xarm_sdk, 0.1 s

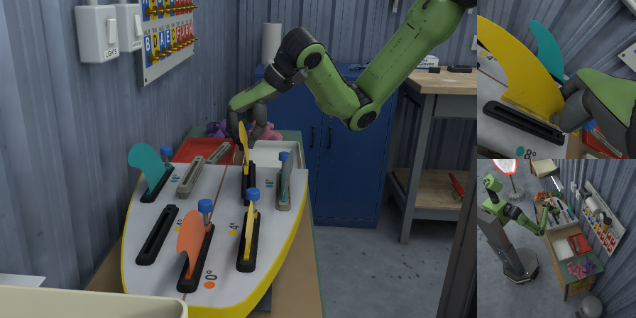R 487 -338 193, -2 -4 -100, 74 -67 1, 0, tips 15 38 123, 25 53 126, 6 52 124, -10 42 56. Base. Camera 980 344 485, -53 -76 -36, -82 57 1
arm.set_servo_cartesian([487.0, -338.3, 193.5, 179.6, 2.3, 47.9])
arm.set_gripper_position(0)
arm.move_thumb(14.5, 38.3, 122.9)
arm.move_index(24.6, 52.8, 126.0)
arm.move_middle(5.8, 52.4, 123.9)
arm.move_ring(-9.9, 42.3, 56.4)
base.move(0.0, 0.0, 0.0)

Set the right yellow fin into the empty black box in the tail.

arm.set_servo_cartesian([500.3, -365.9, 220.3, 177.9, 2.3, 43.1])
arm.move_thumb(23.7, 84.2, 91.9)
arm.move_index(15.9, 24.6, 109.6)
arm.move_middle(3.7, 29.5, 108.8)
arm.move_ring(-9.9, 41.5, 56.9)
